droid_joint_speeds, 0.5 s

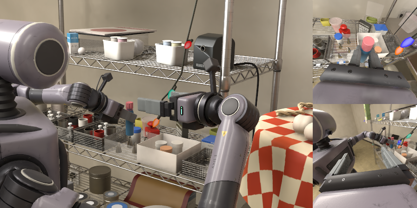R joints 62 32 -18 99 -46 83 -32, 377 -119 343, -29 96 -7, 96 29 -3, 94. L joints 89 69 -79 131 -143 80 75, 503 319 176, 86 19 -48, 21 -98 -1, 25. Torso joints 384. Camera -75 -937 581, 46 85 -25, 88 -47 2

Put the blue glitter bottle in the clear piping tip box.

[0.00, 0.00, 0.00, 0.00, 0.00, 0.00, 0.00, 0.00, -0.25, 0.36, -0.04, -0.39, -0.10, -0.79, -0.28, 1.00, 0.000]
